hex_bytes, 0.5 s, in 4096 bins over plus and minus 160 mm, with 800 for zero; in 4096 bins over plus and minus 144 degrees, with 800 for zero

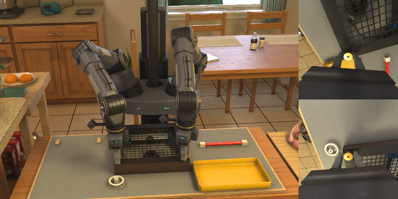R -133 761 1067, 0 100 0, -2 0 100, 35. L 124 760 1081, 0 100 0, 35 0 94, 35. Base. Camera 1592, -1 44 90, 100 2 0

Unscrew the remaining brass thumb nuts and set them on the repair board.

7F77FF7FC801801B6BAEB7FC7FF7FD802800B69AEB800800800
